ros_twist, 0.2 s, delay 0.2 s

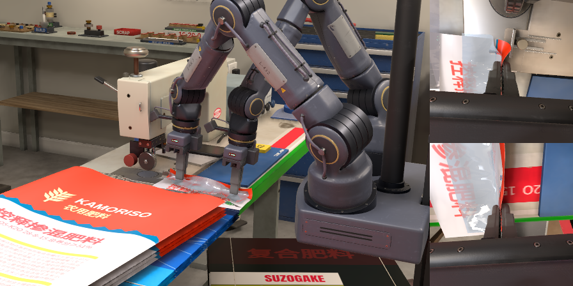R 339 74 15, 10 0 -100, 2 -100 1, 2. L 490 73 30, 9 -1 -100, 2 -100 1, 2. Base. Camera -225 1556 586, 37 -89 -28, -92 -39 2

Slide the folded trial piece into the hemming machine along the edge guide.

right_twist: {linear: {x: 0.000, y: 0.000, z: 0.000}, angular: {x: 0.00, y: 0.00, z: 0.00}}
right_gripper: {position: 0.012}
left_twist: {linear: {x: 0.000, y: 0.000, z: 0.000}, angular: {x: 0.00, y: 0.00, z: 0.00}}
left_gripper: {position: 0.017}
cmd_vel: {linear: {x: 0.000, y: 0.000}, angular: {z: 0.00}}
